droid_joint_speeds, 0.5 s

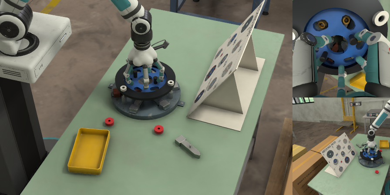R joints -16 25 121 -1 34 114, 489 126 905, 0 -1 -100, -12 -99 1, 81, tips 0 -49 147, 56 -16 147, 28 40 147, -28 39 147, -56 -17 148. Torso joints 698. Base. Camera 963 -1196 2108, -24 69 -68, 95 31 -2

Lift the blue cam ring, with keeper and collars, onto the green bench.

[-0.23, -0.03, -0.14, 0.00, 0.17, 0.23, 0.48, 0.000, 0.000, 0.000, -0.008, 0.000, -0.004, 0.000, 0.000, 0.000, 0.000, 0.000, 0.000, 0.012, 0.003, -0.006, 0.000, 0.000, 0.000, 0.000]
